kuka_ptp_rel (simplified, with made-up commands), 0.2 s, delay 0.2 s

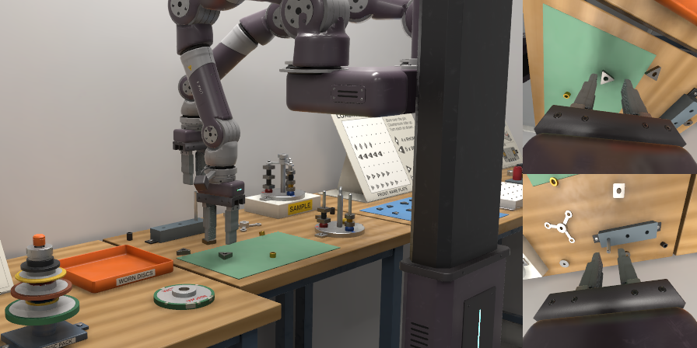R joints -36 76 15 42 0 47 36, 498 125 136, 0 0 -100, 0 100 0, 30. L joints 9 62 34 106 1 -22 -89, 287 228 51, 0 1 -100, 98 19 1, 45. Torso joints 943. Base. Camera -811 1201 446, 70 -70 -17, -71 -71 0

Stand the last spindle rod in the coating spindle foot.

L: PTP_REL {A1 -0.19, A2 0.00, A3 0.01, A4 -0.01, A5 0.00, A6 0.00, A7 0.19}
